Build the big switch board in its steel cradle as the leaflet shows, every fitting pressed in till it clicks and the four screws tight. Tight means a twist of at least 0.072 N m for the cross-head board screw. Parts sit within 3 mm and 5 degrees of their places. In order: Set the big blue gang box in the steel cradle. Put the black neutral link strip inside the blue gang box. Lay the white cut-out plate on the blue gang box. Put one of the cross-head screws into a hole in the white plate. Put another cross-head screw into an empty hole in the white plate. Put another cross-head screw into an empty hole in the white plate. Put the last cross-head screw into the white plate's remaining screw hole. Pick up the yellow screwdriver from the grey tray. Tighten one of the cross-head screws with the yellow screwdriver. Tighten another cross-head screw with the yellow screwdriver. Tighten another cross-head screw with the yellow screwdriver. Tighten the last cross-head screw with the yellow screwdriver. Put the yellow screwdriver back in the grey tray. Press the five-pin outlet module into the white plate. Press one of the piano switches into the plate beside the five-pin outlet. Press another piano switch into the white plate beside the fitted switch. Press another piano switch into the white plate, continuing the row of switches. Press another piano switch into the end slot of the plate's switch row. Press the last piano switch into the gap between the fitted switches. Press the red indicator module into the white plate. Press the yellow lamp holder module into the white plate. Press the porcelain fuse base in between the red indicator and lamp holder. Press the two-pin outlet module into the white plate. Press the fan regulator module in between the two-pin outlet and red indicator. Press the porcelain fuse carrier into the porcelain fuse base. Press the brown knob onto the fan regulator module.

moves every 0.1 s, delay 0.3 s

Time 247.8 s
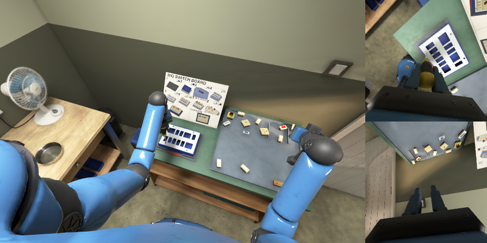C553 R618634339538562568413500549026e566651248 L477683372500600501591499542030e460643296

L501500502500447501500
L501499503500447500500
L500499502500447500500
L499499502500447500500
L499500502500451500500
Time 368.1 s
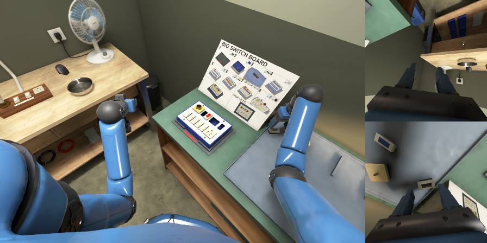C554 R616660362500599510400500500062e584629288 L442634378493562578400500491050e450651273

hold
hold
R500499500500500501500
hold
R500500500
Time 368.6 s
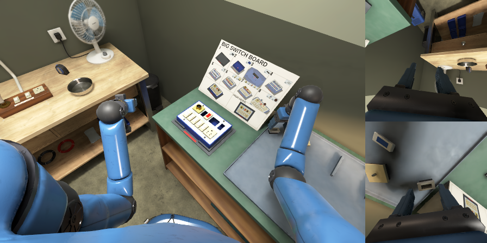C554 R616661362501599510400501500062e584629288 L442634378493562578400500491050e450651273

hold
hold
R499505500
R499510499
R500513499
R500514500
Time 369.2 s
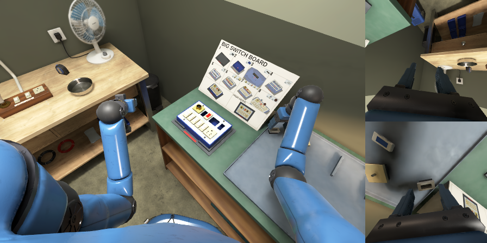C554 R616661362500599510400500500062e584629288 L442634378493562578400500491050e450651273

R500511500
R500506500
hold
hold
R500499500500500499460
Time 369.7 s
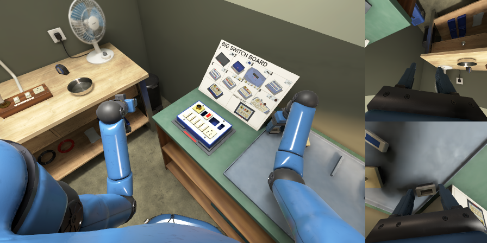C554 R616668362500599510400500500062e583631286 L442634378493562578400500491050e450651273

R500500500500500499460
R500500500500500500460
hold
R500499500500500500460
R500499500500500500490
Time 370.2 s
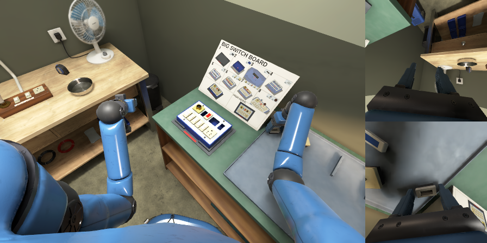C554 R616668362501599510400501500062e583631286 L442634378493562578400500491050e450651273

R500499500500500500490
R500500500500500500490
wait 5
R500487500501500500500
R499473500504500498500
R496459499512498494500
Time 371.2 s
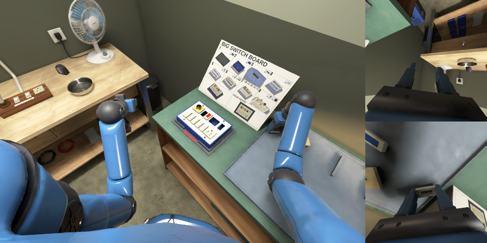C554 R616668362500599510400500500047e583631286 L442634378493562578400500491050e450651273

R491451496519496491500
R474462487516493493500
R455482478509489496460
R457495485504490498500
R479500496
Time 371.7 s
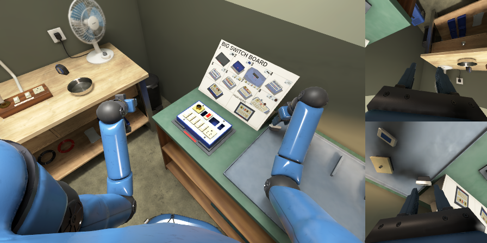C554 R613649361509595530401510497037e580635282 L442634378493562578400500491050e450651273

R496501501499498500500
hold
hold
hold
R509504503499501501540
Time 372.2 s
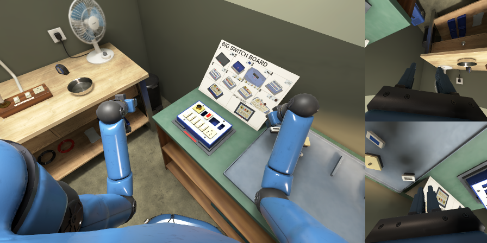C554 R599647356508593536402514486004e573641275 L442634378493562578400500491050e451651273

R520510508497503502540
R532517512493509506540
R538522514489514509540
R533521511490512507540
R522517507494508504532
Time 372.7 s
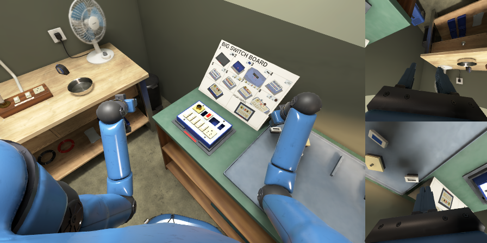C553 R605650358507594532401510489009e575639277 L442634378493562578400500491050e451651274

R510512503498504502500
R503508500
R500505500
hold
R500501500
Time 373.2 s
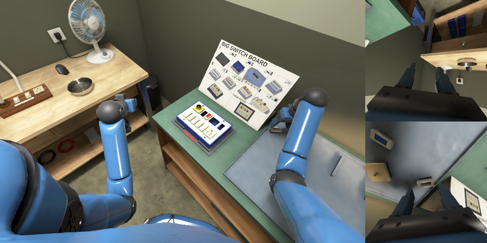C554 R618660363501598520400500505062e584631285 L442634378493562578400500491050e450651273

hold
hold
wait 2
R500505499500501500500
R499511499
R499513500
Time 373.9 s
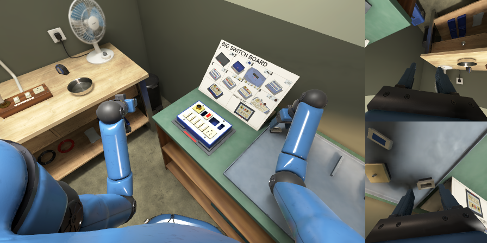C554 R618661363501598520400500505062e584632285 L442634378493562578400500491050e450651274

R500512500
R500510500
R500506499
R500502499
hold
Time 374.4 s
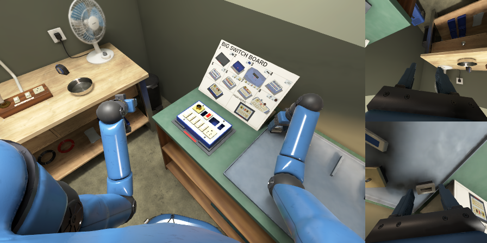C554 R618666363501598520400500506062e583633283 L442634378493562578400500491050e450651273

R500500500500500500460
R500500500500500500460
R500500500500500500460
hold
R500499500500500500460
R500499500500500500490
R500499500500500500490
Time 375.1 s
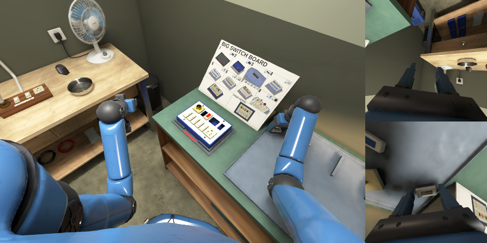C554 R618668363501598520400500506056e583634283 L442634378493562578400500491050e450651273

R500500500500500500490
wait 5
R500487500
R499472499501500499500
R494456497507498496500
R486448493513495494500
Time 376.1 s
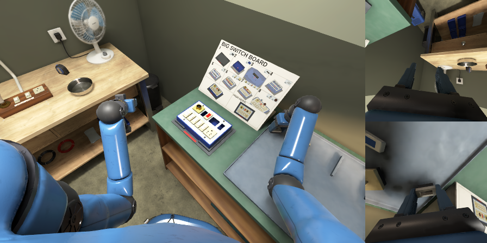C554 R618667362501598520400500506047e583634283 L442634378493562578400500491050e450651273

R467463484512491494500
R449484479507487496500
R438496490502485498500
R434500507500483500500
R434502519499482500500
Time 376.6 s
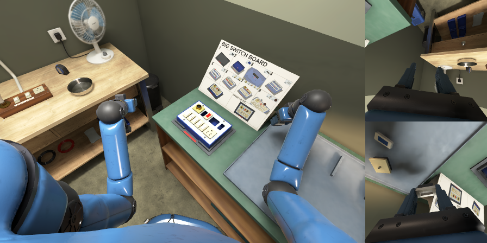C553 R607647358507593536400509496047e579637279 L442634378493562578400500491050e450651274

R435502525498482500500
R436500527497482501500
R437500528496482501500
R438500528495483500500
R438500527494484500500
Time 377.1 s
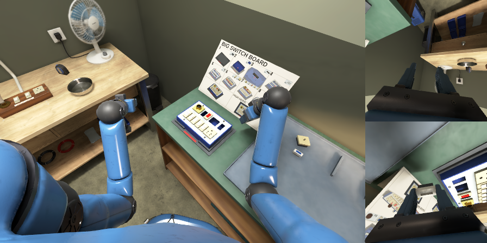C554 R572647365496594535407510465047e566640279 L442634378493562578400500491050e450651273

R441501525492486500500
R447504523491488500500
R461510516493492500500
R477514509497495500500
R490513505
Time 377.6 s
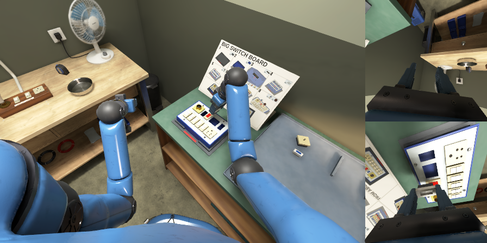C554 R539647379488597520421503438047e553628295 L442634378493562578400500491050e451651273

R498509501500500500500
R501506499
R500504500
hold
hold
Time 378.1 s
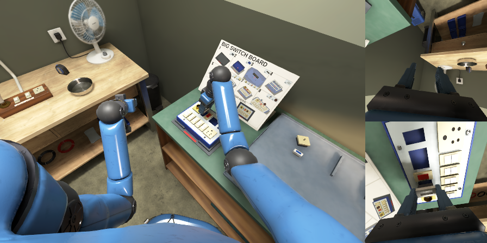C554 R530653383487598515425500433047e548622300 L442634378493562578400500491050e450651274

hold
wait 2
R501502500
R502505499
R501509499
R500510500
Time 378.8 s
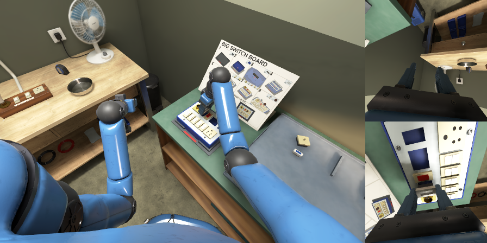C554 R530654383487598515425500433047e548622300 L442634378493562578400500491050e450651273

R500511500
R500512500
R500513500
R500513500
R500514499500500500500
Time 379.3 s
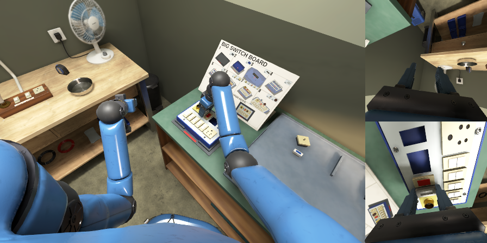C554 R530660383487598515425500433047e548624299 L442634378493562578400500491050e450651274

hold
hold
hold
R500507500
R500501500499500500510
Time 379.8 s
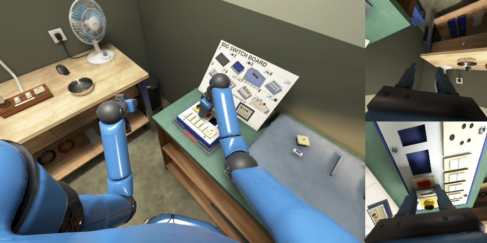C553 R530661384487598516426501433047e549625299 L442634379493562578400500491050e451651274

R500500500499500500509
hold
R499500499500500500500
hold
hold
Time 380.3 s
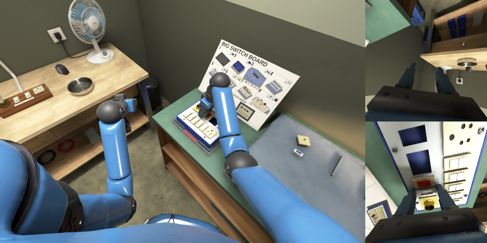C554 R530660383487598515425500433057e548624298 L442634378493562578400500491050e450651273

hold
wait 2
R501490500
R505480498500500500506
R520476490501501499500
R538479482503501498500
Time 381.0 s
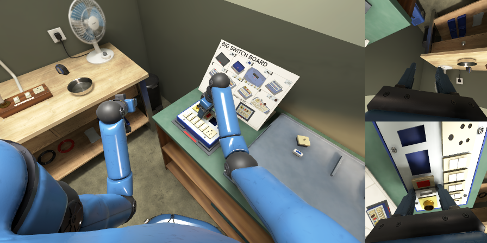C554 R530660383487598515425500433056e548624298 L442634378493562578400500491050e450651273

R550488477506502498500
R555496476507503497500
R557500475507503496500
R556500475506503496500
R556500474505503495500
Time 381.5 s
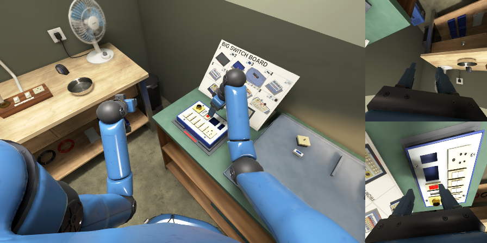C554 R545650377489597521424505435062e555629293 L442634378493562578400500491050e451651273

R557500474504503494500
R557500475503504495500
R557500476502504495500
R558501477502503495500
R558500480501503496500
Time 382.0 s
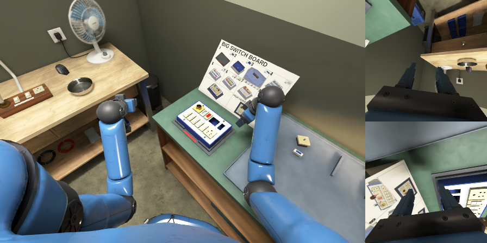C554 R576650363499595532422519441062e566640279 L442634378493562578400500491050e451651273

R557500486499503497500
R554500491498503497500
R546500495497502499500
R536500498496501501500
R524499499497501500500
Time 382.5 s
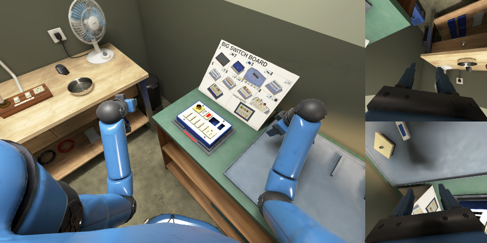C553 R608650351507594534420526446062e576642273 L442634378493562578400500491050e450651274

R514499499
R507499500
hold
hold
hold
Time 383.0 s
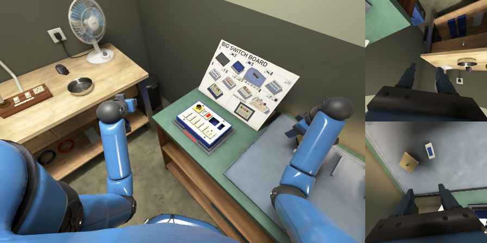C554 R625650350508595529419524447062e585637275 L442634378493562578400500491050e450651273

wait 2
B497495500
B490486500
R501500498 B484477500
B479470500
B476465500
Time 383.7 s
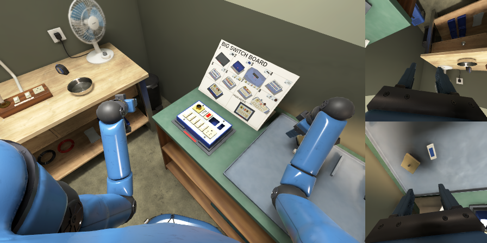C554 R626650350509595529419524447062e585637275 L442635378493562578400500491050e451651273

B474463500
B476465500
B478468500
B483475500
B488483500
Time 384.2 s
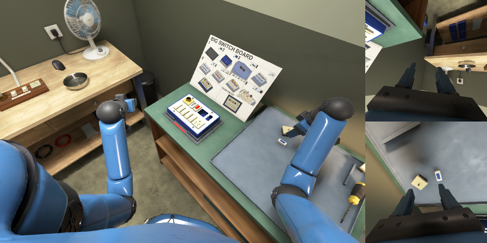C553 R626650350509595529419524447062e584637276 L441634378493562578400500491050e450651274

B495492500
hold
hold
hold
hold
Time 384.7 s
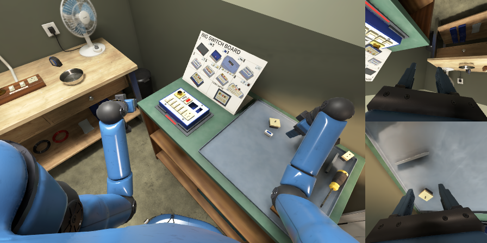C553 R626650350508595530419524447062e584637277 L441634379493562578400500491050e450651275

hold
R510500496
R520500492499500500500
R534500487497501501500
R547500481496502502500
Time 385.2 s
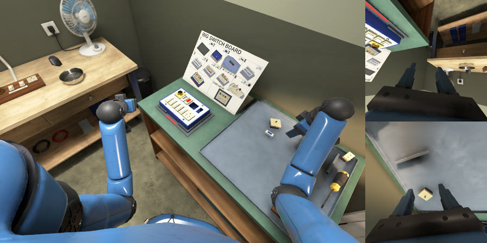C553 R626650350509595529419524447062e585637276 L442634378493562578400500491050e450651274

R554500478494503502500
R556500476492503502500
R556500476491504502500
R555500476491504503500
R555500477490503504500
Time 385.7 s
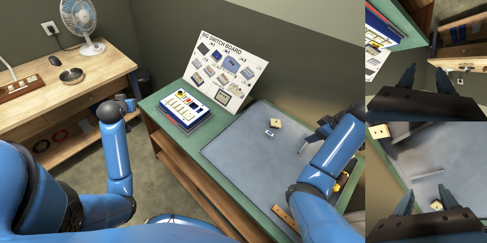C554 R647650341507597523417518448062e596632276 L442634378493562578400500491050e450651273

R553501477490503503500
R546507480493503502500
R536514484495502501500
R521518492
R508518498
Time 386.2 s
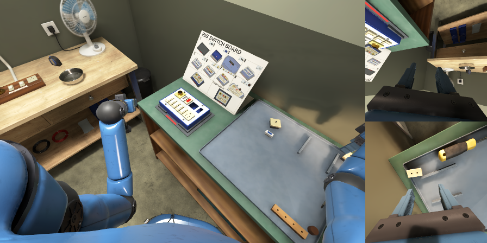C554 R677651328501600505413503451062e616614278 L442634378493562578400500491050e450651273

R501513500
R499508500
R500504501
R500502501
hold
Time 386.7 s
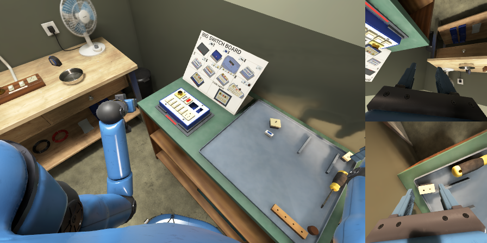C554 R688659324499600500412500452062e623606278 L442634378493562578400500491050e450651273

hold
hold
hold
hold
hold
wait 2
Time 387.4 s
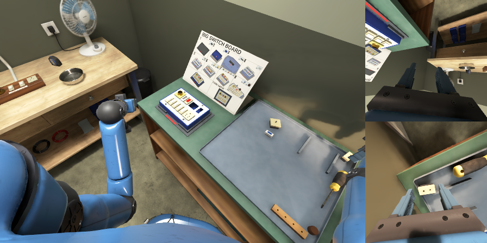C554 R688661324500600500412500452062e622607278 L442634378493562578400500491050e450651273

R499499500
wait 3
R499506501
R499511502
R499514501
R500514500
R500511500
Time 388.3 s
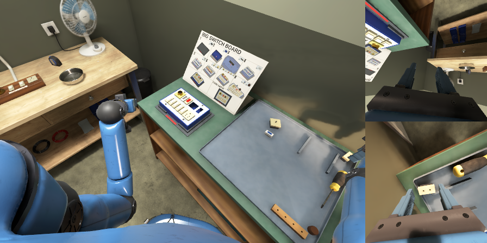C554 R687662324500600500412500452062e622607278 L442634378493562578400500491050e450651274

R500506500
hold
R500500500499500500500
R500500500499500500460
R500499500500500500460
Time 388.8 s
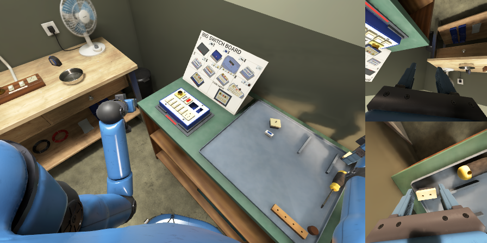C554 R687668325500600500412500452062e622607278 L442634378493562578400500491050e450651273

R500500500500500500460
R500500500500500500460
R499500500500500500490
R499500499500500500490
R500500500500500500490
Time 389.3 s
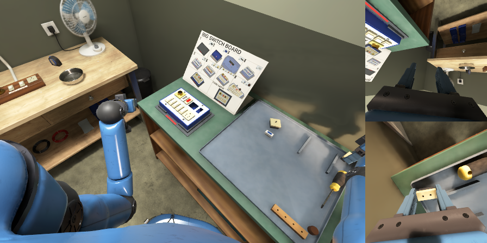C554 R687668325500600500412500452048e622606279 L442634378493562578400500491050e450651273

hold
hold
hold
hold
hold
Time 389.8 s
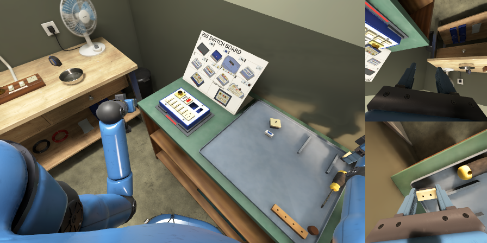C554 R687668325500600500412500452047e622606279 L442634378493562578400500491050e450651273

R500487499
R498473500
R491458504501500499500
R480451509503499497500
R468465514505498494500
R458485519508498491500
R451496522509498491500
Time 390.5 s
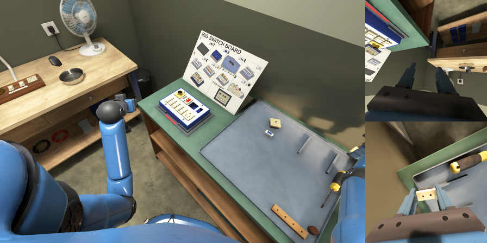C554 R684654326502600501412502452047e620608278 L441634378493562578400500491050e450651274

R444499524508498494500
R439500526508498496500
R437500526507497497500
R436500526506496499500
R436500526505496501500
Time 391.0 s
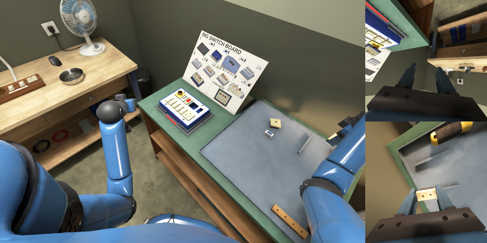C554 R659647337516597516416522451047e603627277 L442634378493562578400500491050e450651273

R436500526504497502500
R435500526503497503500
R435501525503496503500
R436500525502496504500
R436500525501496504500
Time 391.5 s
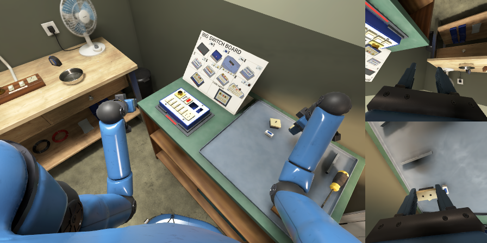C554 R623647352516595527419528449047e584636278 L442634378493562578400500491050e450651274

R436500525501496504500
R435500524500496504500
R436500523499496504500
R436499523498497504500
R436500523496497504500
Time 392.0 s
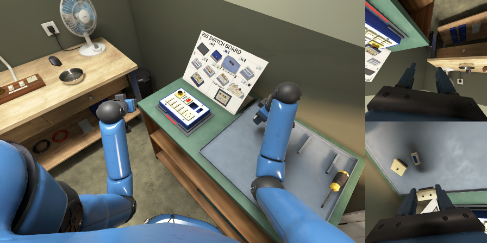C554 R588647366508595530421524443047e570637283 L442634378493562578400500491050e450651273

R437500523494497504500
R437500522492497503500
R440500520490497501500
R447501517488498500500
R455502515488499500500
